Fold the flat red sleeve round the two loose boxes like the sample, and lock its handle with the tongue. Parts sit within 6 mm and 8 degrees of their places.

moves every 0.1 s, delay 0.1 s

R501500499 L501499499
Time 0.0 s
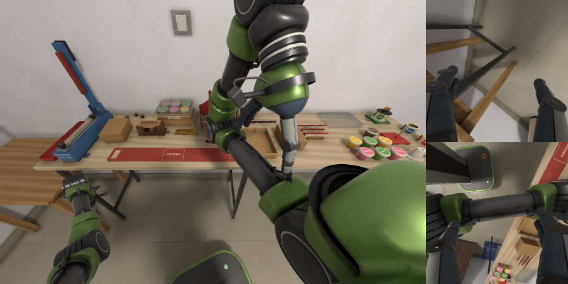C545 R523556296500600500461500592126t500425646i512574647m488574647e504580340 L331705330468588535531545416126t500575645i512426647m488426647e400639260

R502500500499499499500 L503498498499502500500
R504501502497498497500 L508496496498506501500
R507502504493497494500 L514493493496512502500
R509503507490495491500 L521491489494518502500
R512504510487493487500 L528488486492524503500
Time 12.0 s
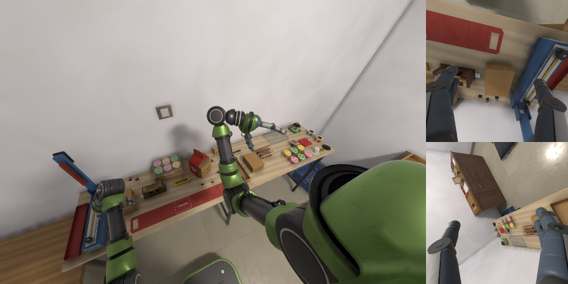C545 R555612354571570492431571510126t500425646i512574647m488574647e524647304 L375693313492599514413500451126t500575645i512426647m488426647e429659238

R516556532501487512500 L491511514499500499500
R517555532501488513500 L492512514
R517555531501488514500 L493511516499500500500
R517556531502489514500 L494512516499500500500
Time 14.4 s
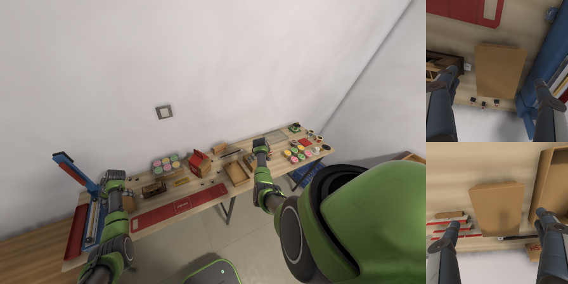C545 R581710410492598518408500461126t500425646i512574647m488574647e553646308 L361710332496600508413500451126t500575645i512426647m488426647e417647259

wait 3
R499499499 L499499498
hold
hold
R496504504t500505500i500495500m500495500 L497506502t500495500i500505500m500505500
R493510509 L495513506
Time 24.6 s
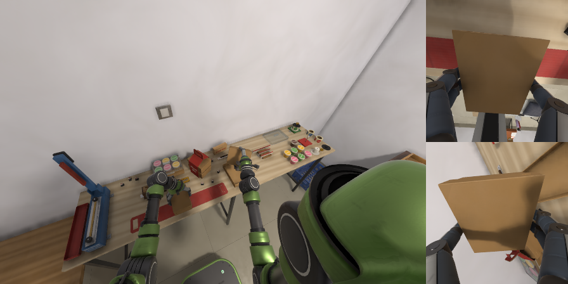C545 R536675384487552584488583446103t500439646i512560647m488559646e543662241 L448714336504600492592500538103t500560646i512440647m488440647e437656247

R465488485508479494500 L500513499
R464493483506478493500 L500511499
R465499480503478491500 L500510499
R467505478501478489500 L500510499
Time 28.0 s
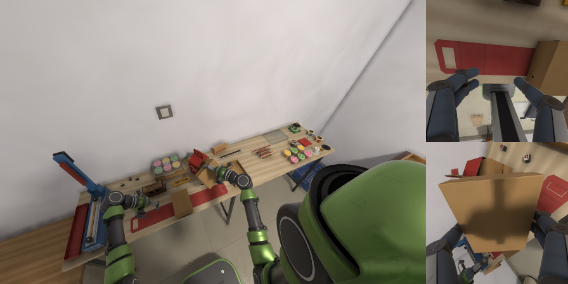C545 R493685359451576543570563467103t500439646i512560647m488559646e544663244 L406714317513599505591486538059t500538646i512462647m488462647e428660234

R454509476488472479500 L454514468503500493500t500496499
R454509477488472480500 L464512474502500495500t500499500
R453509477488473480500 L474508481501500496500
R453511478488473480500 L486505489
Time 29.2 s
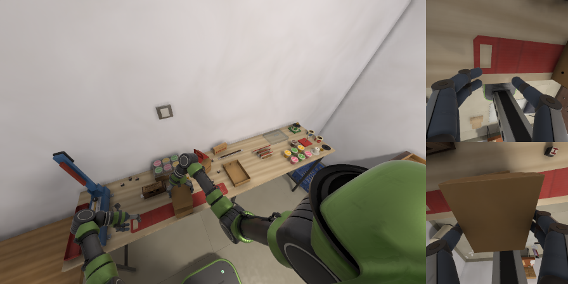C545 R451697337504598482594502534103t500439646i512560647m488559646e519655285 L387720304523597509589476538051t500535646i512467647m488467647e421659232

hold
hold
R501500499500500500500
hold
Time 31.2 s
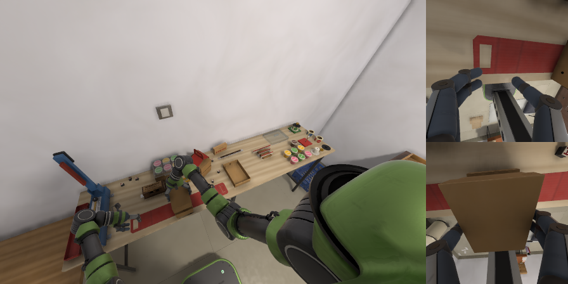C545 R449703336509598481592500540103t500439646i512560647m488559646e516653287 L387720304523597509589476538051t500535646i512467647m488467647e420659232

R501510499t500502500i500499500m500498500
Rt500499500i500501500m500501500
Rt500498500i500502500m500502500
Rt500497500i500503500m500503500
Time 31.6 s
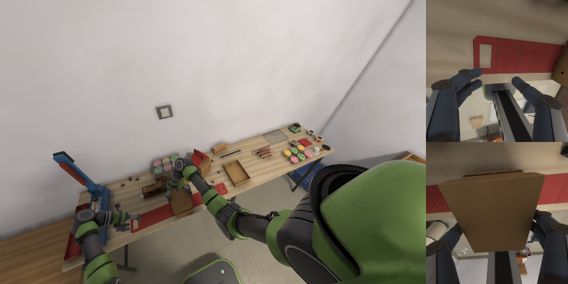C545 R449707336509598481592500540107t500437645i512561647m488560646e516653287 L387720304523597509589476538051t500535646i512467647m488467647e420659232

Rt500496500i500504500m500504500
Rt500492500i500507500m500509500
Rt500494500i500506500
Ri500504500
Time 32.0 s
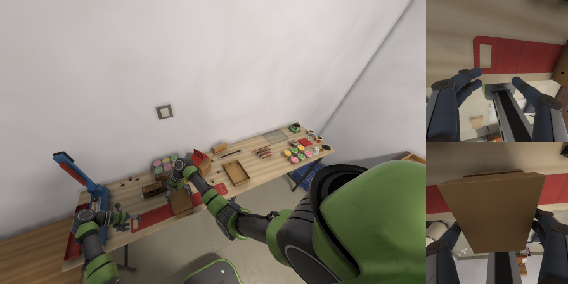C545 R449708336509598481592500540122t500429645i512568647m488569646e516653287 L387720304523597509589476538051t500535646i512467647m488467647e420659232

Ri500502500
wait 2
R501488500
R502477500t500505500i500496500m500495500
R509467503501500502500t500513500i500488500m500487500
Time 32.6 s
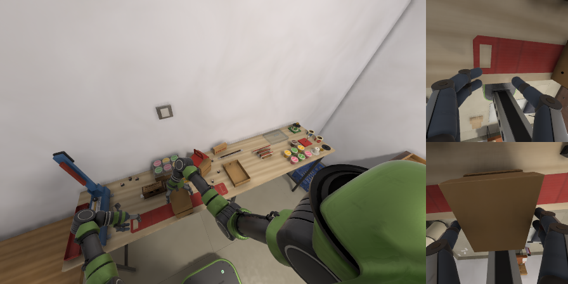C545 R449706336509598481592500540124t500429645i512570647m488570646e516653287 L387720304523597509589476538051t500535646i512467647m488467647e420659232

R519465507502500503500m500487500
R537474514504501505500t500512500i500489500m500488500
R551485520505501506500t500512500i500489499m500487500
R562495524506501507500t500512500i500489500m500487500
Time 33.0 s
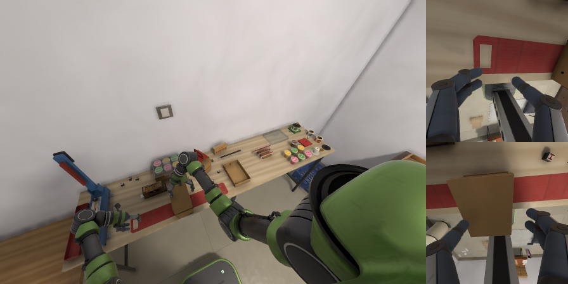C545 R458696340504599485592503539092t500445645i512555647m488553646e522656286 L388720304523597509589476538051t500535646i512467647m488467647e421659232

R565498525507501508500t500512500i500489500m500487500
R566502526507501508500t500512500i500488500m500487500
R565507526506501508500t500512500i500488500m500488500
R563516525504501508500t500506500i500488500m500495500
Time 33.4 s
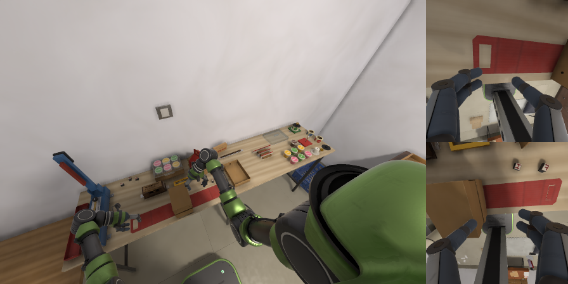C545 R479696349494599492592509538062t500460646i512541647m488538646e531659282 L387720304523597509589476538051t500535646i512467647m488467647e420659232

R561524524502500508500t500505500i500495500m500495500
R557533523500500508500t500501500i500499500m500500501
R553539521499500507500t500504500i500499500m500497500
R549542519498500507500t500502500i500498500m500499500
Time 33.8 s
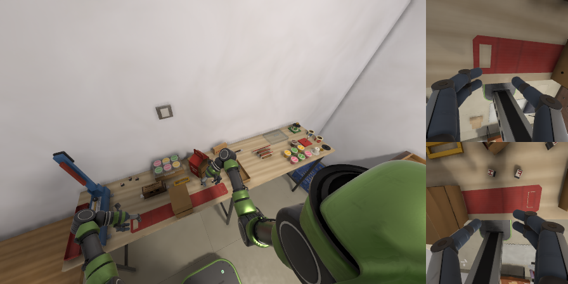C545 R498706357484598493591517538054t500464646i512536647m488535647e538659282 L387720304523597509589476538051t500535646i512467647m488467647e420659232

R544541518498500506500t500503499i500497499m500497499
R535533514499500505500t500501500i500498500m500499500
R525524510499500503500
R515513505
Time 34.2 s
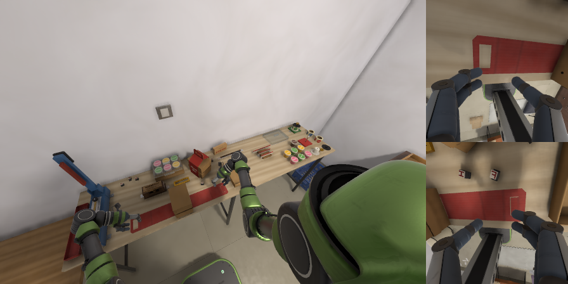C545 R510718362478597491589524538050t500466645i512533646m488533646e541657288 L387720304523597509589476538051t500535646i512467647m488467647e420659232

hold
hold
hold
hold
hold
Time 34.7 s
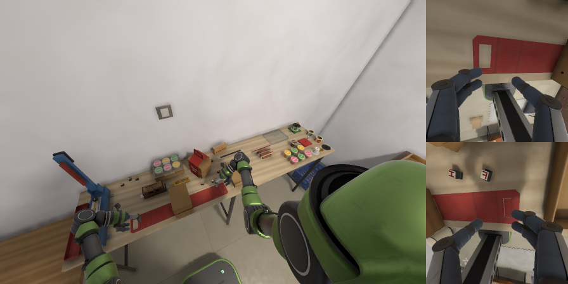C545 R512719363478597491589524538050t500466646i512533647m488533647e542657289 L387720304523597509589476538051t500535646i512467647m488467647e420659232

hold
hold
R499499499
hold
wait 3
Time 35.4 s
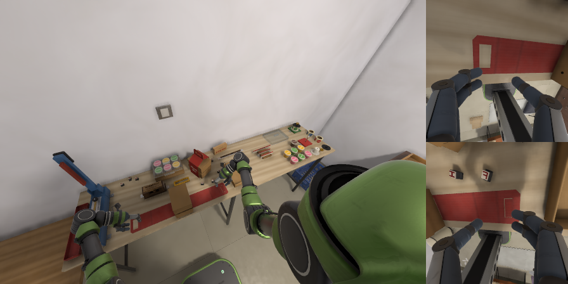C545 R512719363478597491589524538050t500466646i512533647m488533647e542657289 L387720304523597509589476538051t500535646i512467647m488467647e420659232

R504509500 L496508497
R508518502 L492517496
R510524503 L490523495
R509524503 L491523496
R506520502 L494520497501500501500
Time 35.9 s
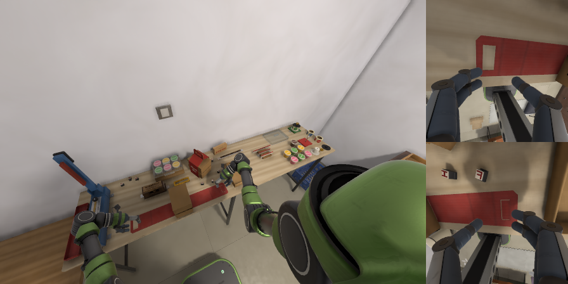C545 R514725363478597490589524538050t500466646i512533647m488533647e543656291 L385725303523597509589476538051t500535646i512467647m488467647e418658234

R504517501 L496517498
R502513500 L499513498
R502511499 L499510498
R501506499 L500506499
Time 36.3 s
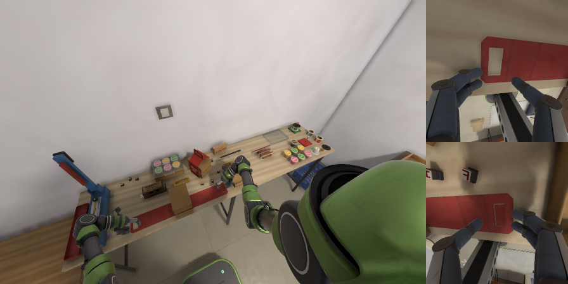C545 R515730364478597490589524538050t500466646i512533647m488533647e543655293 L384730303522597510589476538051t500535646i512467647m488467647e417657234

R500503499
R499500499 L501501500
R498500498 L503500500
R496500497 L505500501
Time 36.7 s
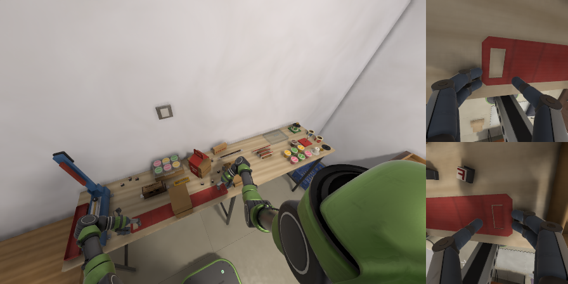C545 R515732364478597491589524538050t500466646i512533647m488533647e543655294 L383732303522597510590476538051t500535646i512467647m488467647e416657235

R495500497 L506500502
R495498497 L505498501
R497496498 L504496501
R498493498 L503493500
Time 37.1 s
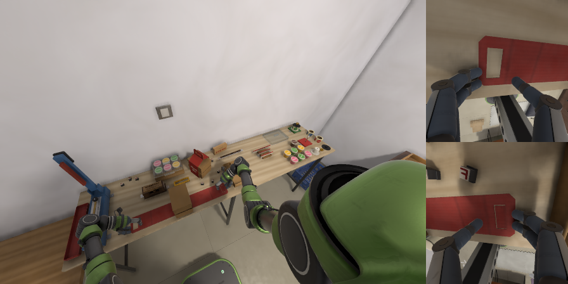C545 R514732364478597491590524538051t500466646i512534647m488534647e542655293 L385732303522597509590476538052t500535646i512466647m488466647e417658234

R498489498 L503489500i500503499m500503499
R497487497i500497500 L504487500m500504499
R496485496i500496499m500496499 L505485501i500505499m500505499
R494485495i500495499m500495499 L507485502
